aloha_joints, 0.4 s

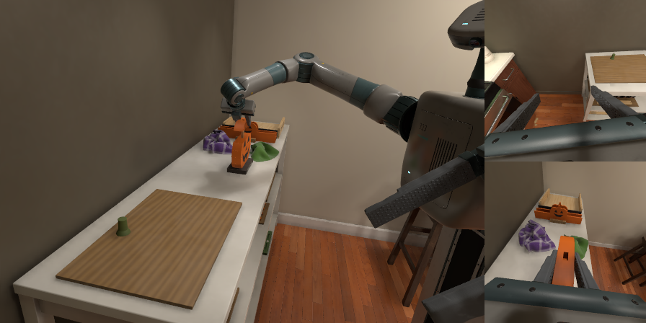R joints 118 50 -129 94 -108 115 137, 572 -594 1069, -21 -78 -59, -96 26 0, 40. L joints 11 74 38 138 83 -94 -145, 471 458 1184, 78 -9 -62, -10 -100 1, 128. Torso joints 678. Base. Camera 649 695 1356, -6 -94 -34, -100 4 6
[0.193, 1.283, 0.669, 2.414, 1.448, -1.637, -2.537, 1.00, 2.058, 0.877, -2.250, 1.632, -1.880, 2.001, 2.398, 0.31, 0.678, 0.000, 0.000, 0.000]

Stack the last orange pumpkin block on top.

[0.193, 1.283, 0.670, 2.414, 1.448, -1.637, -2.538, 1.00, 2.039, 0.877, -2.249, 1.637, -1.883, 1.993, 2.416, 0.22, 0.678, 0.000, 0.000, 0.000]
